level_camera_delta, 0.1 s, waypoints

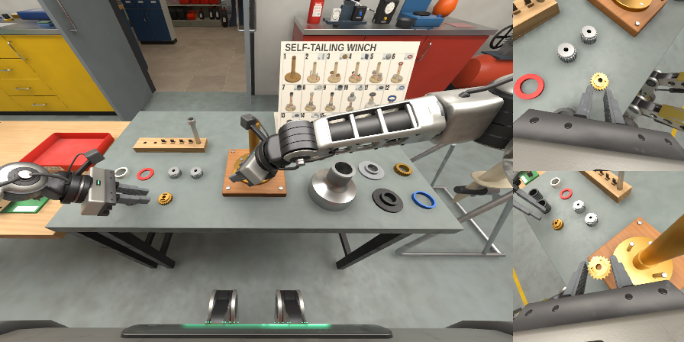R -47 356 296, -57 76 31, 47 0 88, 41. L -317 414 255, 56 76 32, 50 0 -87, 21. Base. Head 0 50. Camera 466, 0 77 64, 100 0 0

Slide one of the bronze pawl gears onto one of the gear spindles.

R570500510500495499460 L500499500500499501500 B500500500 E497497
